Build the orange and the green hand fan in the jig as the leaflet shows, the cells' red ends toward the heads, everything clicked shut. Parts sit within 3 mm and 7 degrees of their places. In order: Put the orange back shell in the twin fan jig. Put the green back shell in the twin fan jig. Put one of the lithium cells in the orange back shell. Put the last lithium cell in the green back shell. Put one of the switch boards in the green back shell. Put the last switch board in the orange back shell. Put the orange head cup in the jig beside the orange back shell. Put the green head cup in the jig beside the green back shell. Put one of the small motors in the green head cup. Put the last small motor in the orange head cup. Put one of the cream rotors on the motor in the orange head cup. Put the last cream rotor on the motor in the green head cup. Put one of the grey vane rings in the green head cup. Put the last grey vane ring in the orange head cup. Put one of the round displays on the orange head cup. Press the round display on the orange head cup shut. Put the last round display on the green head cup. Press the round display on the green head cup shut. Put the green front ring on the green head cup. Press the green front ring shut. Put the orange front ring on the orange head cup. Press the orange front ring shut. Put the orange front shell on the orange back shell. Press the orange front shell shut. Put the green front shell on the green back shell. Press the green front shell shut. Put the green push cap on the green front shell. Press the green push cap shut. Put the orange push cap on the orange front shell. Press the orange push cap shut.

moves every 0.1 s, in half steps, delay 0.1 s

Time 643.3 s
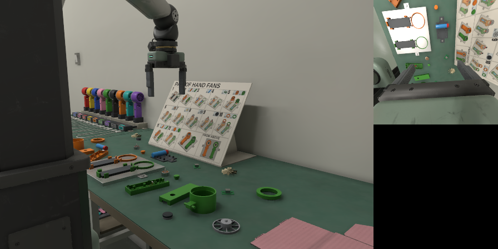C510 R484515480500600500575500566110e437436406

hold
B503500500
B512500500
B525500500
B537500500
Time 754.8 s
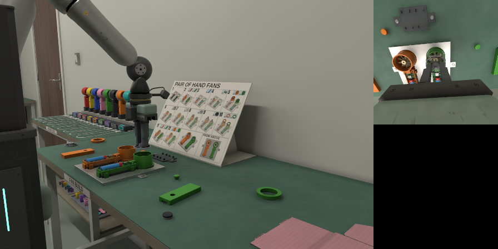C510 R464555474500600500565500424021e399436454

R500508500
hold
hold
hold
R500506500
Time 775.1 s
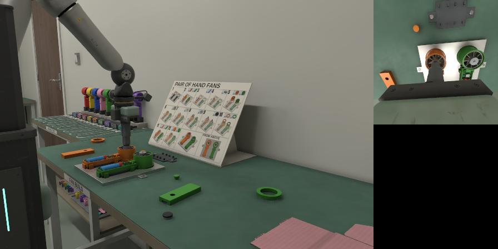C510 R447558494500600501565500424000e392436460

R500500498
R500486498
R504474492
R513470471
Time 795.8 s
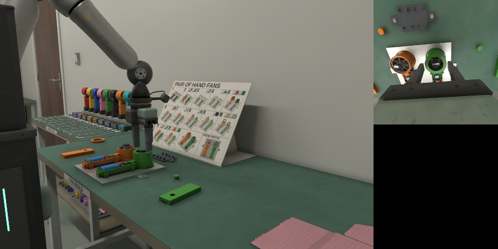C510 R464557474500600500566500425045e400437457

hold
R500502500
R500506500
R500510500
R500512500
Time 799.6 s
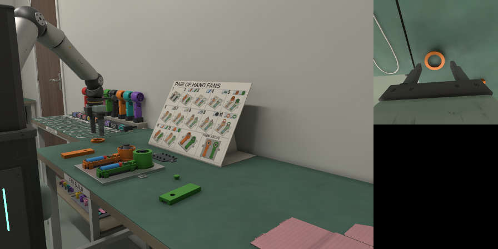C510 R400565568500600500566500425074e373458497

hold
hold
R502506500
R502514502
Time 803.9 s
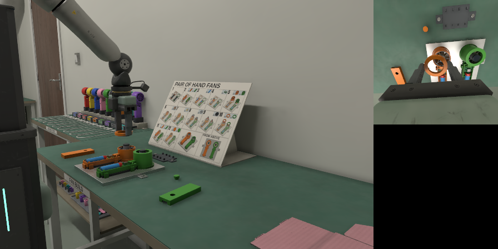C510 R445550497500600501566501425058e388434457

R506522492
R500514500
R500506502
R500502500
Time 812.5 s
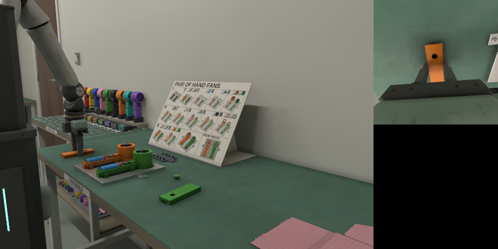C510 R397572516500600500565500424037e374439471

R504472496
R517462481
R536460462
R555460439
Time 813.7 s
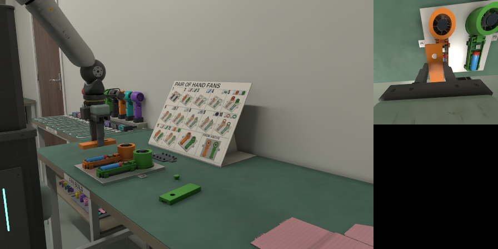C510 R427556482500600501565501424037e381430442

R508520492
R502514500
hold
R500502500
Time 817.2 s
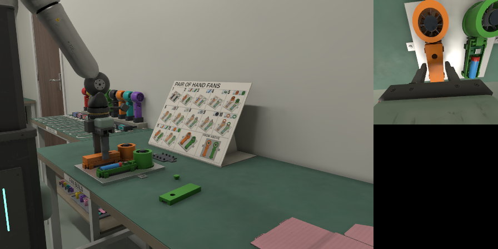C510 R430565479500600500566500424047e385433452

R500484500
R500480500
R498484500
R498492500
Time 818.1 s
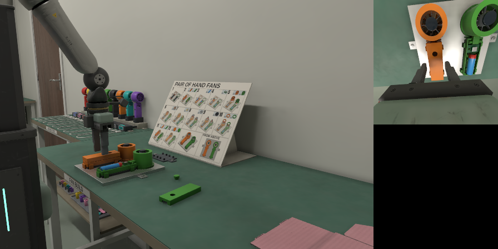C510 R430561479500600500566500424035e383431447

hold
hold
R500504500
R500510500
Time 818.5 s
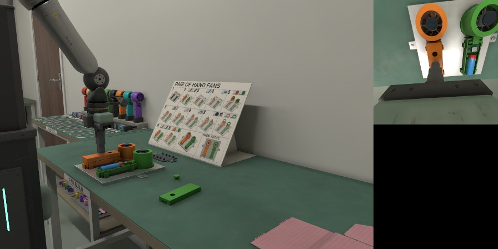C510 R430561479500600500566500424000e383431447

R500512500
R500512500
R500516500
R500520500
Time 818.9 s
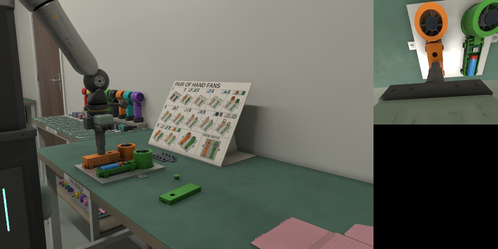C510 R430562479500600500565500424000e384432449

R500524500
R500528500
R500530500
hold
hold
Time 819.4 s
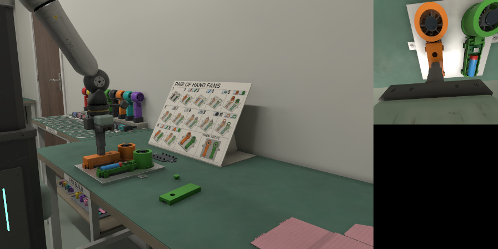C510 R430563479500600500565500424000e384432450

R500514498
R500500498
R502484498
R508472494500504500500
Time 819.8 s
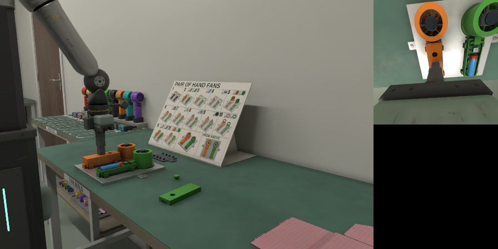C510 R430562479500600500565500424000e384432449

R525466479500514500500
R544470462500530500540
R554480453500552500540
R558490451500570500539
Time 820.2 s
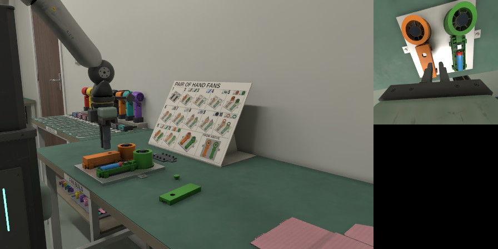C510 R437555473500600500552500414031e383431443

R560496449500582500500
R560500449500588500500
R560502449498590500500
R560504449498590500500e534514532
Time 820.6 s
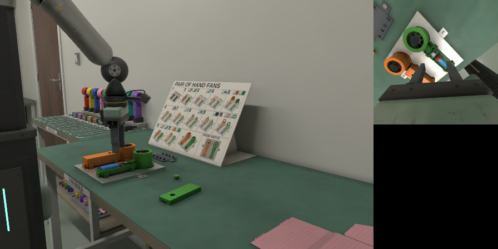C510 R450555462500600501491500400055e387432446

R560504449500590498500e538516532
R559506447500590498500e540520540
R560506449500588500500
R560506449500588500500
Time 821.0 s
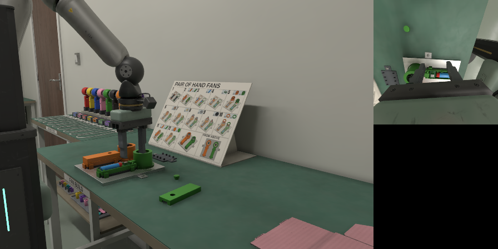C510 R463556450500600500429500430055e395435454

R560508449500588500500
R560508451500588498500
R560508449498590498500
R558510449498590500500
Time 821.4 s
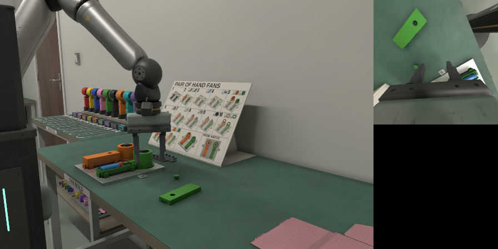C510 R476557439500600500400500490055e407443464

R560514449500588500500
R560516449500582498500
R556520451500568498500
R550524457500550500500
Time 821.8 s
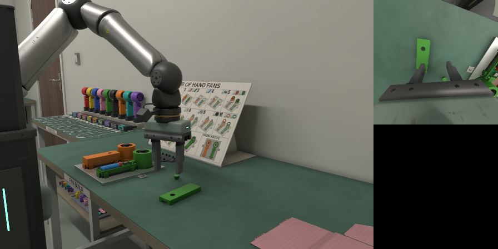C510 R489560427500600500415500552055e422454470

R535526470500528500500
R519526485500510498500
R508516494
R502504498500500500500
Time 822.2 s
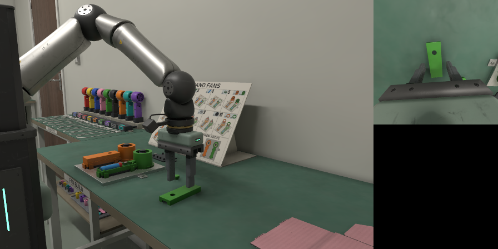C510 R495566422500600500426500567055e432462470

hold
hold
R498508500
R498516500
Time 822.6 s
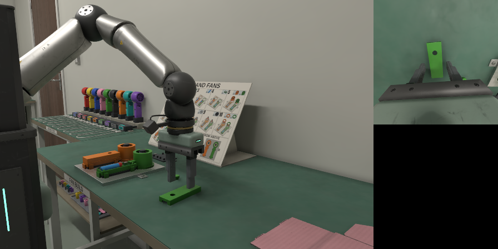C510 R495566422500600500426500567055e433463469

R498520500
R498520500
R500518500
R500516500
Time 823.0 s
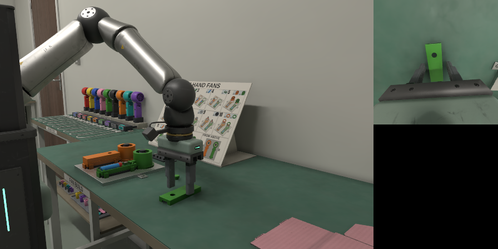C510 R495570422500600500426500567055e434464470

R500512500
R500508500
hold
hold
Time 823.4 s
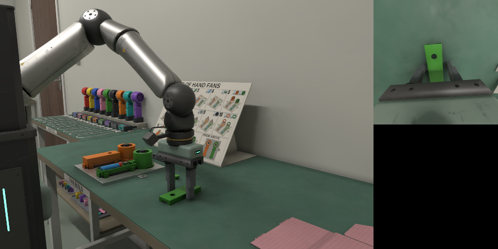C510 R495572422500600500426500567055e435465470

R500500500500500500460
R500500500500500500460
R500500500500500500460
R500500500500500500490
R500500500500500500490
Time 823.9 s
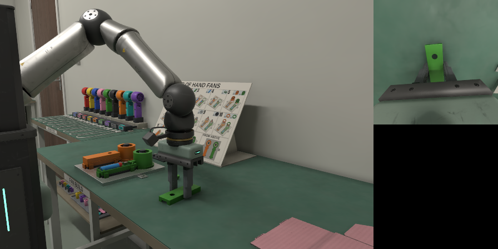C510 R495572422500600500426500567037e435465470

R500500500500500500490
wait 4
R500486500
R498472502500498500500
R486464509500492500500
R475466519500482500500
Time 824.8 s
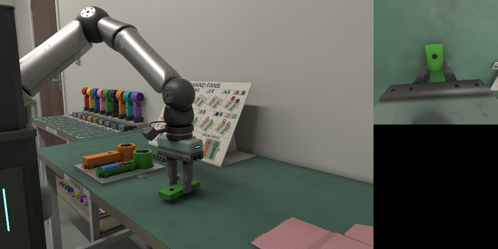C510 R495568422500600500425500566037e434464470

R467472528500462500500
R461480530500440500500
R459484530500424500500
R460484532500416500500
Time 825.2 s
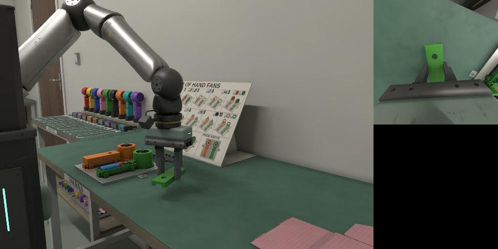C510 R487563428501600500407500536037e425455469

R460486534500412502500
R460486532500412502500
R460486532500412500500
R458488532500412500500
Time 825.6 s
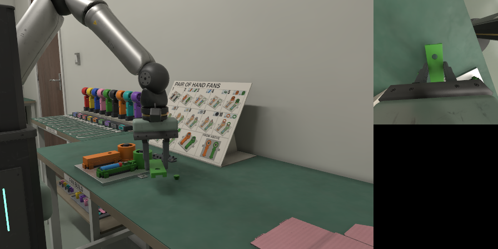C510 R478560435500600500405500470037e414445463

R458488532500412502500
R460488532500412502500
R460488532500412500500
R458490532500412500500
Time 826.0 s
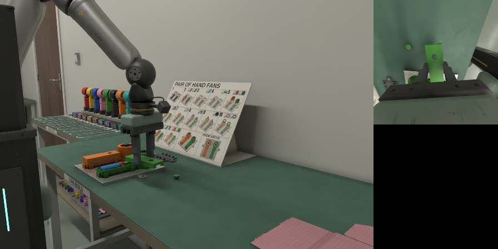C510 R469557442500600500445500417037e404438455

R458492532500412500500
R458492532500412502500
R458492532500412502500
R458494534500414500500
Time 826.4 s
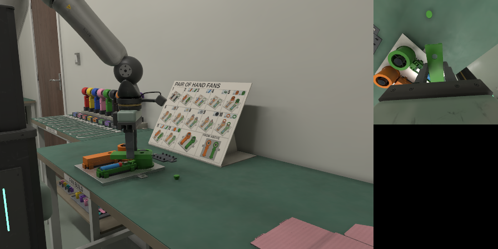C510 R460555450500600500509500400037e396434448

R458496534500422500500
R460500532500434500500
R461512528500456500500
R467522526500478502500
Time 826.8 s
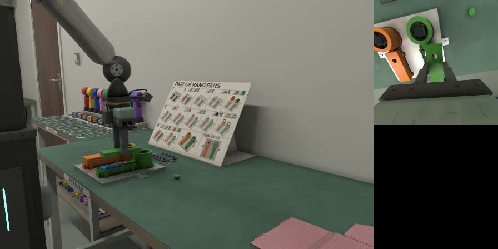C510 R451555457500600500560500420037e389431442

R481524515500492502500
R494522504
R500514500502500500500
R500506500
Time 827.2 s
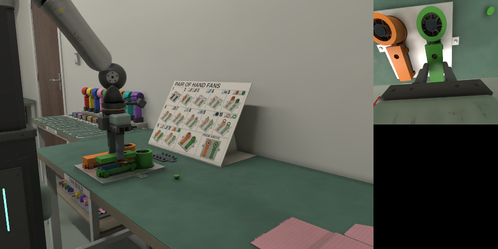C510 R447560460499600500565500424037e390432444

R500502500
hold
hold
hold
R500506500
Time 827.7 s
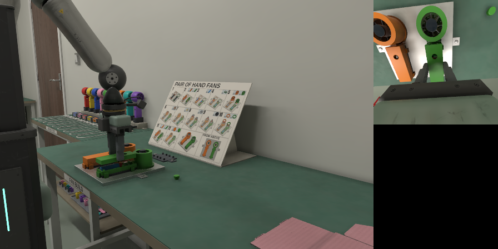C510 R447560460500600500565501424037e391432445

R500512500
R500516500
R500514500
R502512500
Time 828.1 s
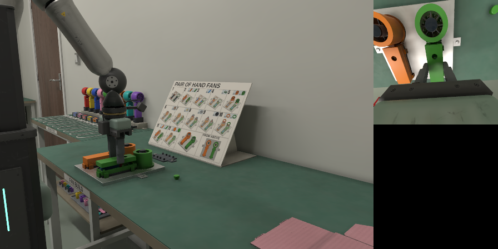C510 R447563460500600500565501424037e392433447

R500508500
R500508500
R500506500
R500504500
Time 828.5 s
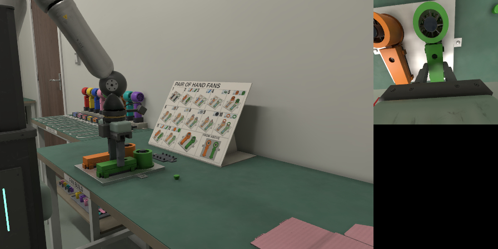C510 R447565460499600500565501424037e394434448

hold
hold
R500504500498500500510
hold
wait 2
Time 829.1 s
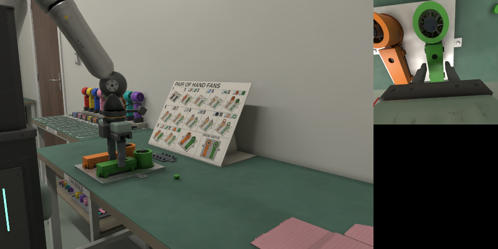C510 R447565460500600500565500424047e394434449

R500492500
R500482500
R498478500
R498484500
